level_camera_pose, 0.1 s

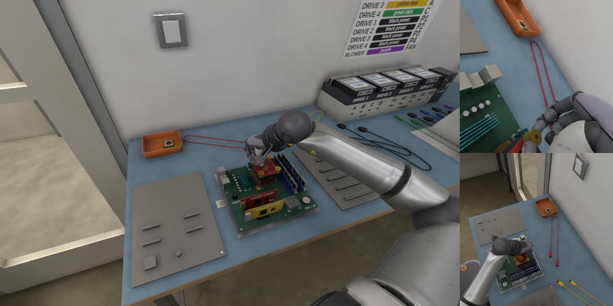R 68 417 421, 0 100 0, -52 0 85, 4, tips 15 26 90, 15 49 91, 6 36 60, -8 34 53. Base. Head -30 42. Camera 474, 0 67 74, 100 0 0
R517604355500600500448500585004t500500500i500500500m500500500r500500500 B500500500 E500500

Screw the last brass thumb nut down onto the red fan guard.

R517604355500600500476500597000t500502499i501497498m500500498r500500498 E499500
